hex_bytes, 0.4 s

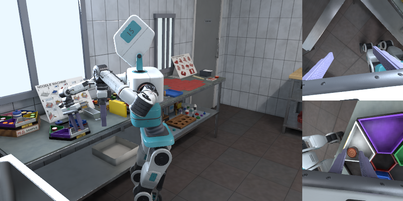R -488 724 1541, 32 94 -13, -87 34 35, 40. L -251 520 1227, 0 100 0, -16 0 99, 128. Base. Camera 1626, 0 32 95, 100 0 0

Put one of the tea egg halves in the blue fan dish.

7F57BD738800800800B02800800800800800800000800800800
